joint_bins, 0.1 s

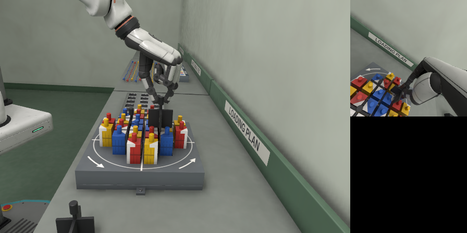R joints -5 6 106 17 37 -47, 654 131 229, 5 4 -100, 90 42 6, 2, tips 21 49 176, 23 81 178, 9 64 89, -14 61 80, -31 59 72. Torso joints 461. Camera 907 -492 443, -29 88 -37, 94 34 7

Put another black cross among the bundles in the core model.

128 128 129 129 127 127 0 128 128 128 128 128 128 128 128 128 128 128 128 128 128 128 128
